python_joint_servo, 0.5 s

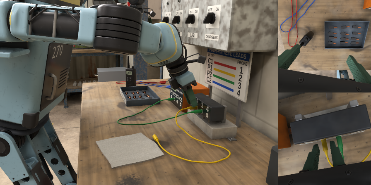R joints 101 23 -101 90 64 -64 62, 572 -64 95, 42 10 -90, 24 -97 0, 26. L joints 6 129 6 119 124 -70 28, 359 393 279, 0 0 -100, 0 -100 0, 110. Torso joints 489. Base. Camera 405 -869 363, -3 96 -28, 100 3 0
right.servo_j([1.764, 0.396, -1.758, 1.575, 1.122, -1.123, 1.076])
right.gripper.move(0.026)
left.servo_j([0.113, 2.257, 0.110, 2.075, 2.165, -1.214, 0.483])
left.gripper.move(0.110)
torso.move(0.489)
base.move(0.000, 0.000, 0.000)

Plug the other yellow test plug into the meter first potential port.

right.servo_j([1.792, 0.685, -1.698, 1.701, 1.438, -1.001, 0.231])
left.servo_j([0.117, 2.256, 0.108, 2.076, 2.165, -1.216, 0.482])
